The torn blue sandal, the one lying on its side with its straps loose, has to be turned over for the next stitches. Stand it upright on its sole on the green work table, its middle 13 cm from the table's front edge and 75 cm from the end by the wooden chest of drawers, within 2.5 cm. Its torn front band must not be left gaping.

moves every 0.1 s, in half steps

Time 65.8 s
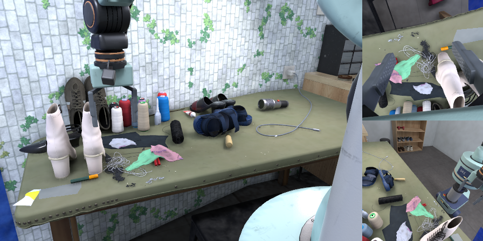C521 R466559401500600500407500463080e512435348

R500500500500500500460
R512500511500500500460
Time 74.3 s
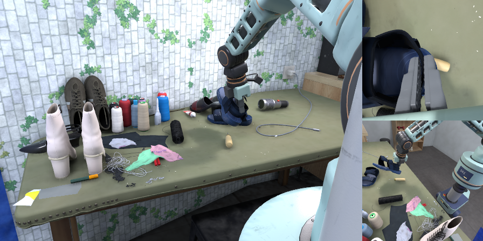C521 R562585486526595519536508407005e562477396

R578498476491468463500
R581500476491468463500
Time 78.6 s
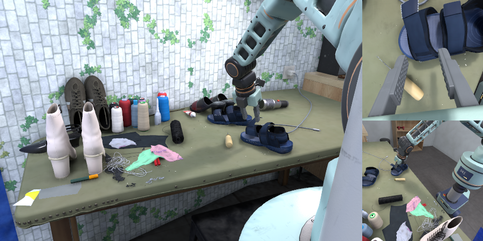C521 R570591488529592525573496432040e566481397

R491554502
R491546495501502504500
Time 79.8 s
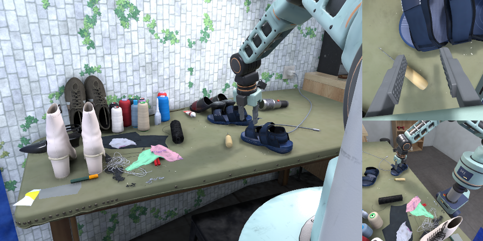C521 R567589486516597517572500430054e572483397

R475374472465500533500
R473380473471498528500
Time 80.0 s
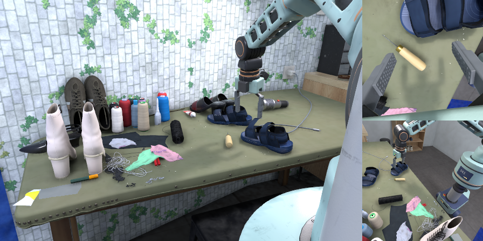C521 R565579484507599507572500430080e576480395

R480398478479498522500
R488434484
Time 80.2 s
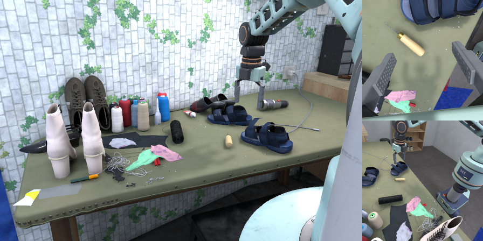C521 R563571482501600502572500431080e578478394

R494466492
R498488497497500502500
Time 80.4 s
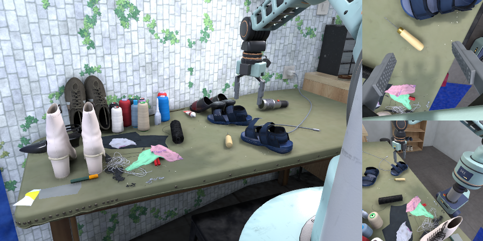C521 R562568481500600501572500431080e579477393

R500496500
hold
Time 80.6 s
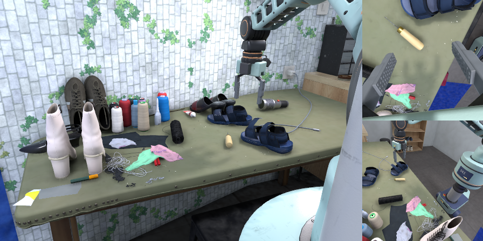C521 R562568481500600500572500431080e579477394

hold
hold
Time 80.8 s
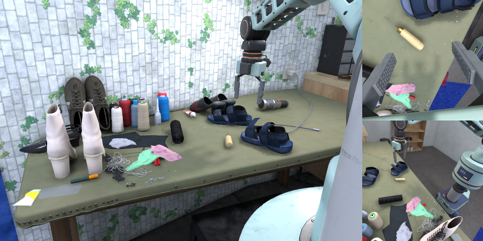C521 R562568481500600500572500431080e578477394

hold
hold
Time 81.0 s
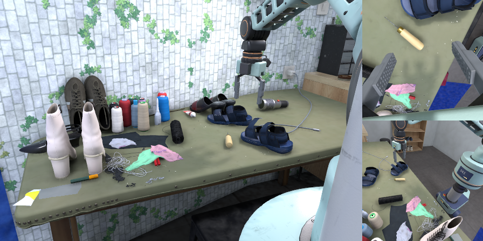C521 R562568481500600500572500431080e578477394

hold
hold
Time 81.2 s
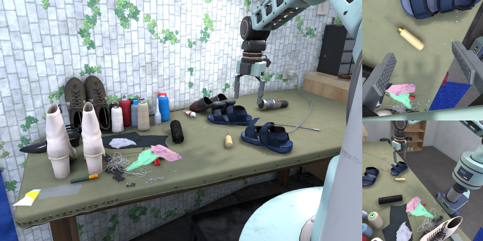C521 R562568481500600500572500431080e578477394

hold
hold
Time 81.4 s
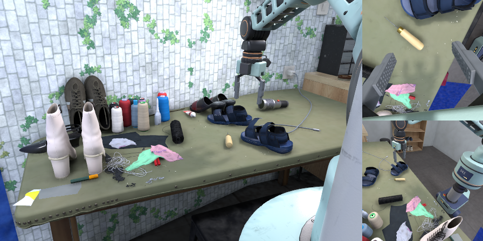C521 R562568481500600500572500431080e578477394

done
